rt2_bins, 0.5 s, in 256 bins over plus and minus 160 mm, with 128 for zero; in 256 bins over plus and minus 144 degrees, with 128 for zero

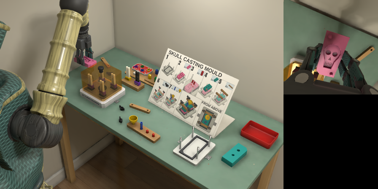R 762 81 116, 1 1 -100, 99 -14 1, 56. Base. Camera -669 -1052 1230, 70 38 -60, 47 -88 0

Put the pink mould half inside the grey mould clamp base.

0 116 91 204 128 128 121 153 128 128 128
